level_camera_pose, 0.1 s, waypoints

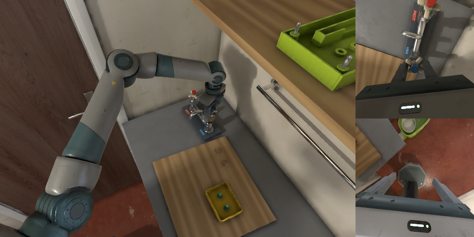R -136 629 -160, 0 100 0, -36 0 -93, 128. L 112 825 642, 0 100 0, 65 0 76, 43. Camera 956, -4 79 61, 100 5 0
R466657210500600500464500407128 L528706411500600500565500576043

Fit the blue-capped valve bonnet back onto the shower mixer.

L528711411500600500561500579033
